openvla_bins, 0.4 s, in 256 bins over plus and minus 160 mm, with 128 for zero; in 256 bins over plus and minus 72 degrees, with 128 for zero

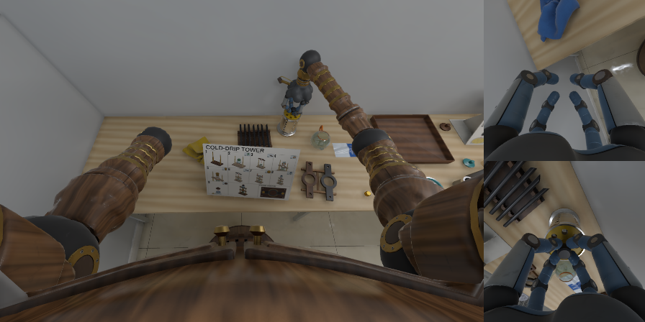R 277 -278 1009, 0 45 89, 98 -19 9, 21, tips 0 -19 177, 20 -1 177, 0 21 177, -20 -1 177. L -615 249 701, -32 7 94, 92 -22 33, 38, tips 0 29 179, 29 0 179, 0 -29 179, -29 0 179. Base. Camera 951, 0 -45 -89

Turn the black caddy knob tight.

128 128 128 128 128 128 30 128 111 139 155 122 146 131 156 147 101 129 147 128 128 128 128 128 128 49 128 128 128 128 128 128 128 128 128 128 128 128 128 128 128
